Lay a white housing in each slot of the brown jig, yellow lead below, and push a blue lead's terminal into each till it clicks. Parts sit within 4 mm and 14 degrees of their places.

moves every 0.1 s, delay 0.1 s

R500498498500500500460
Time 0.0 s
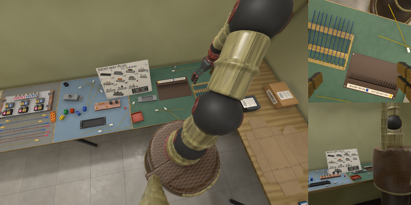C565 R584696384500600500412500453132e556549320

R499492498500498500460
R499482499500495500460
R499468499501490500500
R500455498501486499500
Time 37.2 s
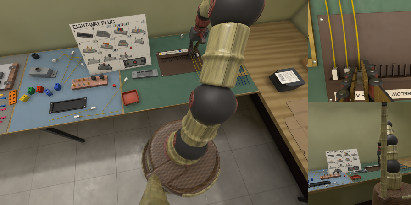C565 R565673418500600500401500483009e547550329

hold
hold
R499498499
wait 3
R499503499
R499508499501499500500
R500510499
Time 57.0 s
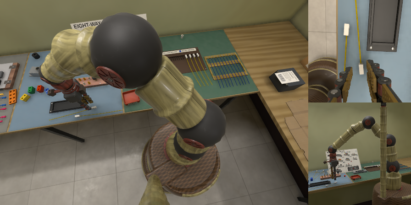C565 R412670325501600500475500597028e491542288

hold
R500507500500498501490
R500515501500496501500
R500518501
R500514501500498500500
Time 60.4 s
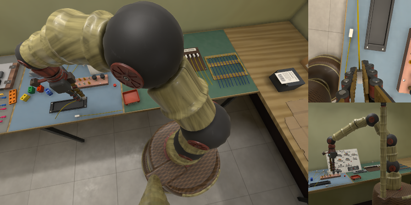C565 R411647326499600500466499594009e498537285

R541480524500487500500
R549493528500486500500
R550498529500486499500
R550501528500486499500
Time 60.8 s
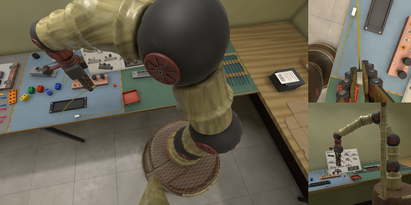C565 R427640336499600500450499586009e510533284

R549501528500486499500
R550501529501486499500
R551500529501486499500
R551501529501486499500
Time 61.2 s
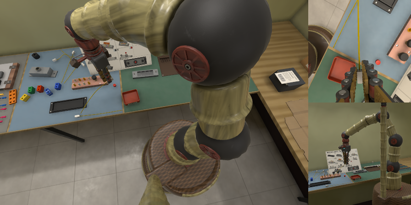C565 R447640347499600500433500575009e519531283

R551501529501486499500
R551502529500485499500
R550501529500485499500
R550501529501486499500
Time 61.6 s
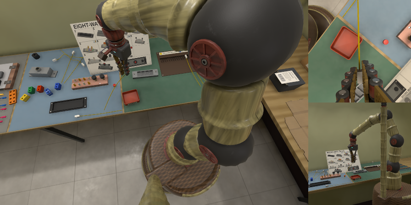C565 R468641359499600499419500559009e525531282

R551501529501486499500
R551501529501486499500
R551501529501485499500
R551501529501485499500
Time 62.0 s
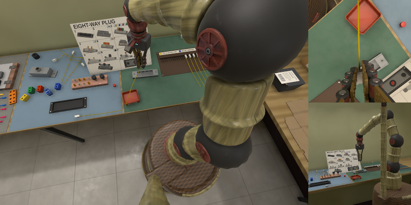C565 R488642370499600499409499542009e528531283

R551501529501486499500
R551501529501486499500
R550501529501486499500
R550501529501486499500
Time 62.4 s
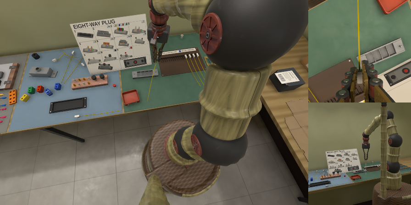C565 R508642382499600500403499522009e530531288

R551502529501486498500
R551501529501485498500
R550501529501485499500
R550502529500486499500
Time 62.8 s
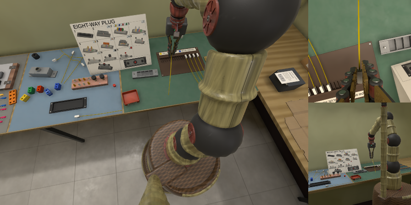C565 R529643393499600500400499502009e533533296

R549504529500486499500
R546510529501485499500
R540518528501486499500
R524533524501491499500
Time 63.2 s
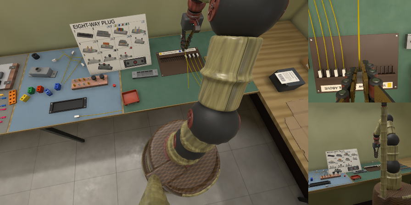C565 R548646405499600499402499481009e538537307

R508546520
R498551516501502499500
R496547514501505499500
R497535510501505499500
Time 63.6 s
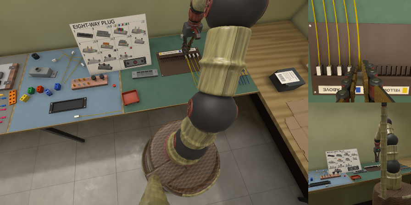C565 R552664413499600499402499478009e541544320

R497523506501504499500
R498511503
hold
hold
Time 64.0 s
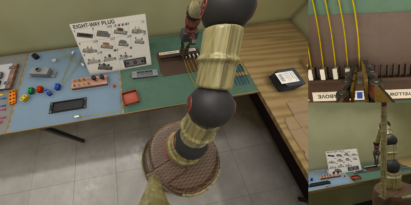C565 R551673416500600500401500483009e541549327

hold
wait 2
R498498498
hold
R499498498
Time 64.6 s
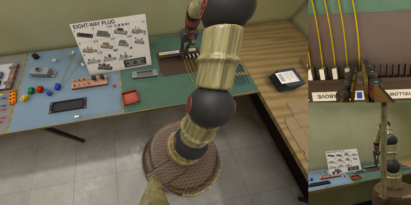C565 R551673416500600500401500483009e541549327

hold
hold
R500504499500499500500
R500508500
R500510500500499500500
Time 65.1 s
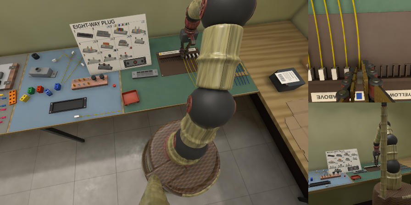C565 R551675416500600500402500482009e541549327

R500507500
R499506499
R499505499
R499503499
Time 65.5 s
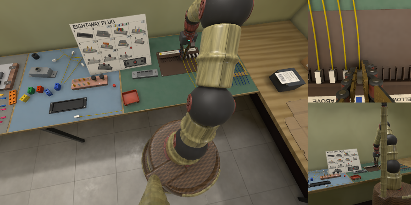C565 R551678416500600500402500481009e541551329

R500500499
hold
hold
R500499498500500500507
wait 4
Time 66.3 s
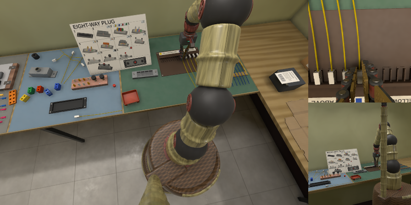C565 R551679416500600500402500481010e541551330

hold
hold
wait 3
R500494499500499500500
R500484499
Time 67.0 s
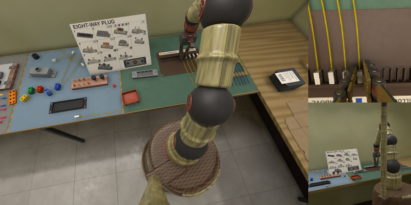C565 R551679416500600500402500481015e541551330

R498469498501497500512
R494456495501495500500
R484454488500492500500
R471462480500490500500
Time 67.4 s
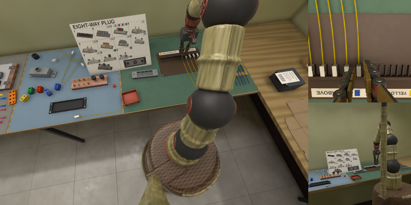C565 R550669415500600501403500477016e540547324

R460476473499488500500
R455488468499487500500
R453496467500487500500
R453499466500488500500
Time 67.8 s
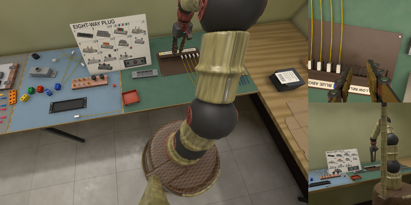C565 R536658406500600500408500462028e535540313

R452498466499488501500
R452498467499487501500
R452499467500487501500
R453499466500488501500
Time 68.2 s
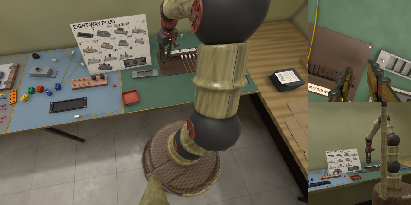C565 R516658393501600500416501446028e529536303

R453499466499488501500
R452498467499487501500
R452499467499487501500
R452498467500488501500
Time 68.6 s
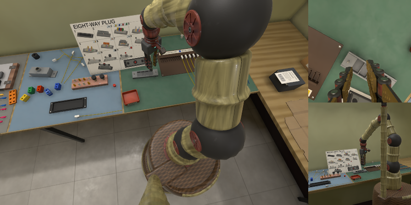C565 R496658379501600500427501432028e525534295

R453499467499488501500
R453499467499488501500
R453499467499487501500
R453499467500487501500
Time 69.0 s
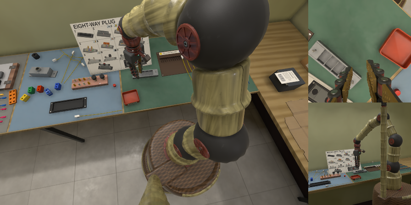C565 R476658366501600500440501420028e522534290

R453499467499488501500
R453499467499488501500
R453499468499488501500
R453498468499487502500
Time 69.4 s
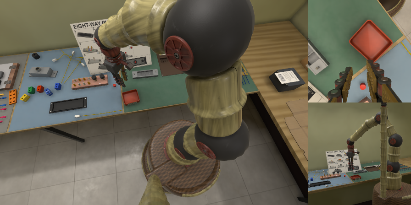C565 R457658353501600500455501411028e517534288

R453498467499487502500
R453498467500488501500
R453499467500488501500
R453499467499488501500
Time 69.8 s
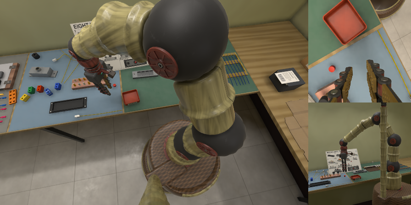C565 R437658340501600501472501404028e510535287

R453499467499487501500
R452499467499487501500
R453500467499487501500
R453501468499487501500
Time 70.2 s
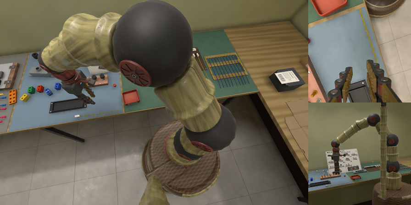C565 R418658327501600501489501401028e499538286

R457509471500487501500
R465522475500486501500
R477528483499488501500
R489525492499491502500
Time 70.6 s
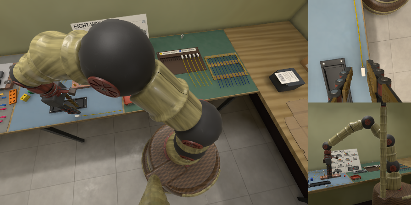C565 R400662315502600501509501400028e487543285

R498515498
R501506500500498501500
hold
hold
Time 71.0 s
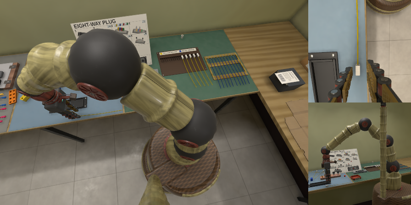C565 R397670313500600500517500401028e482546285

hold
hold
hold
R503498500
hold
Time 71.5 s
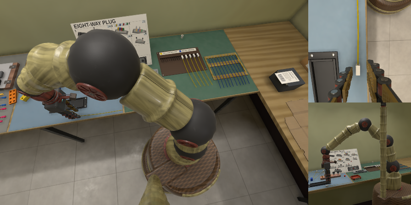C565 R397670313501600500517500401028e482546285

hold
R501498500
hold
R501499500500500500490
R500506501500502500500
R499514502500503501500
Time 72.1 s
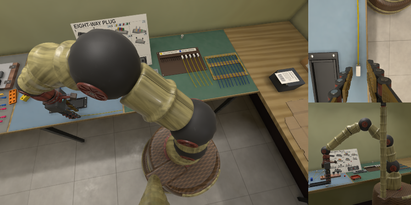C565 R397670314501600500517500401028e482546285

R499517502500503500500
R500515501500502500500
R501512500
R502510500
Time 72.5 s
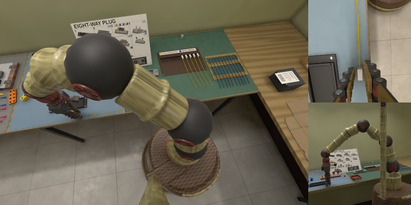C565 R397678314501600500513500401018e479549287

R502505500
hold
R501498499
R501498499500500500490
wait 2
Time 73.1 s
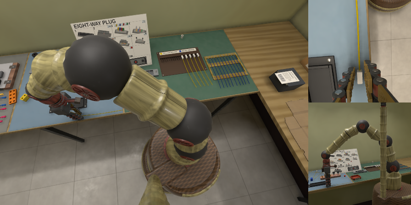C565 R397680314501600500513500401018e478550287

hold
hold
hold
hold
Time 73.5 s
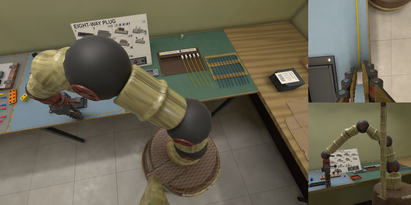C565 R397680314501600500513500401009e478550287

hold
R502489500
R503477500500501501500
R504462500
R506453500500501500500
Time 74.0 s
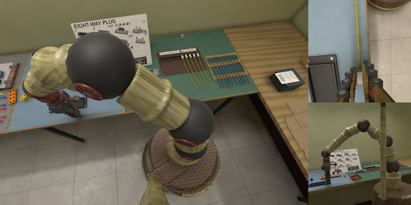C565 R397674314500600500512500401009e480548286

R505446501
R506445501500501499500
R512445504500503500500
R519450509500505500500
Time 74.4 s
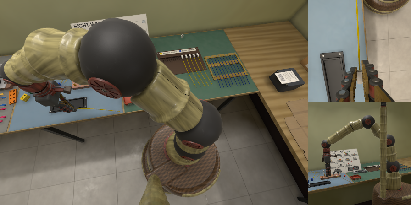C565 R399653315500600500511500401009e489541284

R531462518500508500500
R540476524500510499500
R546489528500512499500
R547496529500512499500
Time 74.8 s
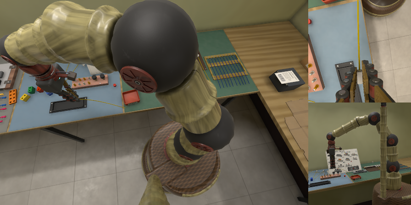C565 R412640322500600500499500400009e501535283

R548500530500513499500
R548501530500513499500
R548501530500512499500
R548501530501512499500
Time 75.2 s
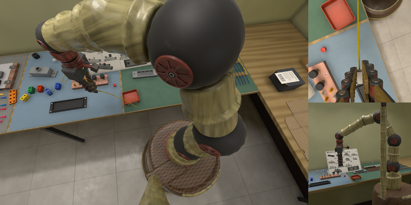C565 R432640334500600499481499402009e513532282

R548500531501513499500
R548501530501513499500
R548501531501513500500
R548501531501512500500
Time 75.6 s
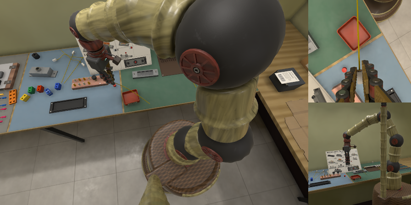C565 R451641346500600500464499407009e521531281

R548500530500512499500
R548500530500513499500
R548501531501513499500
R549501531501512499500
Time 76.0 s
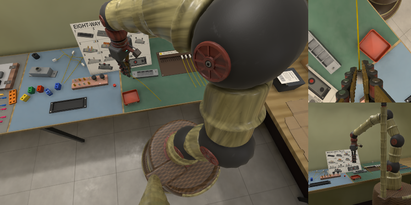C565 R470641358499600499447499415009e526531281

R548501530501512498500
R548501530501513498500
R548501531501513499500
R549500531501513499500
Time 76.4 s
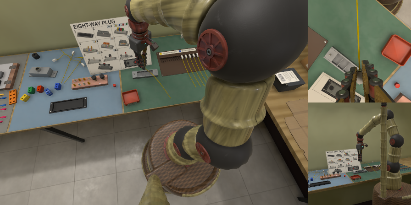C565 R489642370500600500433499426009e528531283

R549500531501512499500
R549501530501512499500
R548501531500513499500
R548501531500513499500
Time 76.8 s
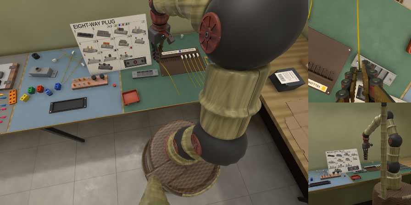C565 R509643383499600500421499439009e530532288

R548501531501513499500
R548501530501512499500
R548501530501512499500
R547503531501513499500
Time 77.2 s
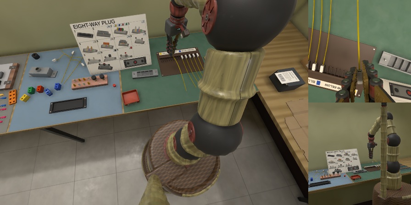C565 R528643395499600499411499454009e533533297

R543511531501513499500
R537520530500512499500
R521535525500510499500
R506546520501509499500
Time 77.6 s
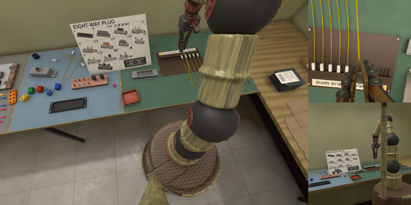C565 R545649407499600499404499471009e537538310

R497550515501508499500
R496544513501506499500
R497534509501505499500
R498523506
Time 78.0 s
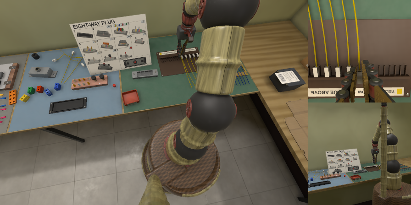C565 R545669413500600499402499481009e538545322

R499510503501502500500
hold
R500499499501500500500
R499499499
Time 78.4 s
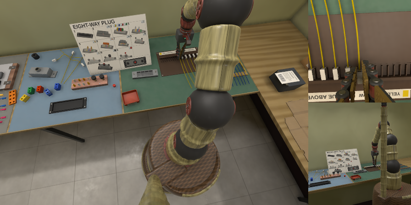C565 R545673414500600500401500483009e538548326

hold
hold
R500498499
R499498498
hold
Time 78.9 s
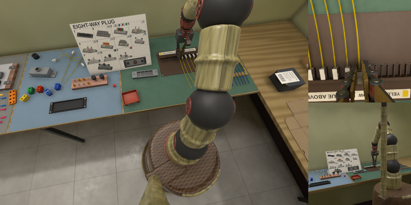C565 R544673415500600500401500483009e538548326

R499498498
hold
hold
R499503499
R499508499
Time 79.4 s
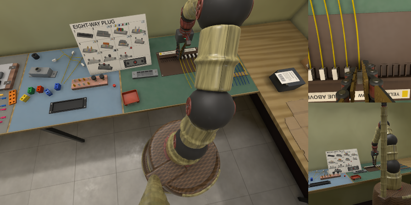C565 R544673414500600500401500483009e538548326

R499510499
R500507500
R500506500
R500505499
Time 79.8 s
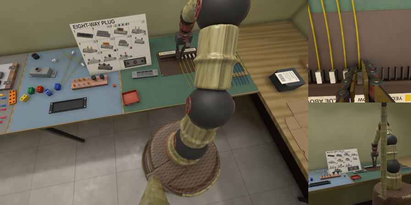C565 R544678415500600500401500483009e538549328

R500503499
hold
hold
R500498499500500500506
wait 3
